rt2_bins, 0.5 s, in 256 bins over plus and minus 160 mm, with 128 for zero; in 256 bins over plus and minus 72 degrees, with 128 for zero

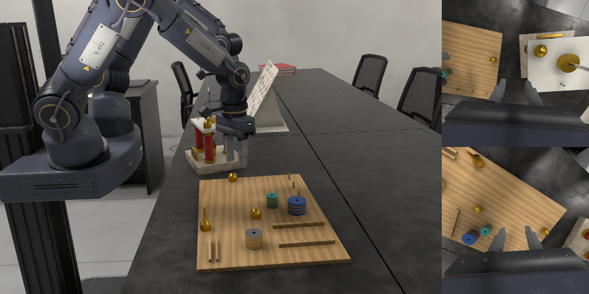R 482 -151 123, 0 0 -100, -61 79 1, 42. L 473 61 181, 0 0 -100, -16 99 0, 42. Base. Camera 481 -1149 483, -4 95 -31, 100 2 -6

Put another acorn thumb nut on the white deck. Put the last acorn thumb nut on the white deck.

0 138 99 117 128 128 166 158 125 62 82 129 128 144 159 128 128 128
